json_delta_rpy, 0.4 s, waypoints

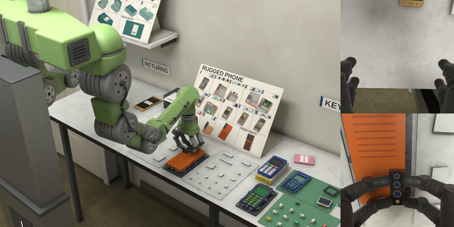R 534 -123 24, 1 -1 -100, 1 100 -1, 16, tips 19 -16 130, 18 15 131, -18 15 131, -18 -16 131. L 532 357 164, 0 0 -100, 0 -100 0, 126, tips 18 74 147, 18 -74 147, -18 -74 147, -18 74 147. Base. Camera -617 -1088 1077, 63 59 -50, 66 -75 -3

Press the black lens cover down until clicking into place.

{"right": {"position": {"x": 0.1, "y": 0.6, "z": 4.8}, "rotation": {"roll": 0.2, "pitch": 0.0, "yaw": 0.7}, "grip": 0.13, "thumb": {"thumb_x": 0.0, "thumb_y": 0.4, "thumb_z": 0.5}, "index": {"index_x": 0.0, "index_y": 0.6, "index_z": 0.0}, "middle": {"middle_x": 0.0, "middle_y": 0.6, "middle_z": 0.0}, "ring": {"ring_x": 0.0, "ring_y": -0.7, "ring_z": 0.0}}, "left": {"position": {"x": 0.7, "y": -0.1, "z": -0.3}, "rotation": {"roll": 0.1, "pitch": 0.0, "yaw": 0.0}}, "base": {"forward": -0.1, "left": 0.0, "turn_left": 0.0}}
